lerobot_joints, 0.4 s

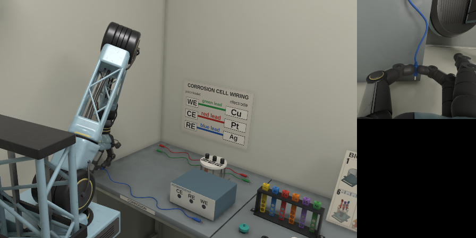R joints 1 34 33 115 -21 43 -127, 554 262 856, -12 2 -99, -98 15 12, 2, tips 0 -15 158, 30 99 175, 0 10 160, -30 99 175. Torso joints 434. Base. Camera -601 -666 1597, 86 40 -31, 44 -90 5
{"j1.pos": 1.0, "j2.pos": 34.4, "j3.pos": 33.5, "j4.pos": 115.2, "j5.pos": -20.6, "j6.pos": 42.6, "j7.pos": -126.8, "grip.pos": 2, "thumb_x.pos": 0.0, "thumb_y.pos": -15.3, "thumb_z.pos": 157.8, "index_x.pos": 30.3, "index_y.pos": 99.3, "index_z.pos": 174.6, "middle_x.pos": 0.0, "middle_y.pos": 10.4, "middle_z.pos": 160.1, "ring_x.pos": -30.3, "ring_y.pos": 99.3, "ring_z.pos": 174.6, "t1.pos": 434.2, "forward.pos": 0.0, "left.pos": 0.0, "turn_left.pos": 0.0}

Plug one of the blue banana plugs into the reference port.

{"j1.pos": 6.3, "j2.pos": 26.6, "j3.pos": 38.1, "j4.pos": 110.5, "j5.pos": -14.0, "j6.pos": 53.8, "j7.pos": -129.5, "grip.pos": 0, "thumb_x.pos": 0.0, "thumb_y.pos": 3.8, "thumb_z.pos": 144.5, "index_x.pos": 30.3, "index_y.pos": 97.3, "index_z.pos": 175.6, "middle_x.pos": 0.0, "middle_y.pos": -19.8, "middle_z.pos": 136.7, "ring_x.pos": -30.3, "ring_y.pos": 97.3, "ring_z.pos": 175.6, "t1.pos": 434.1, "forward.pos": 0.1, "left.pos": 0.0, "turn_left.pos": 0.0}
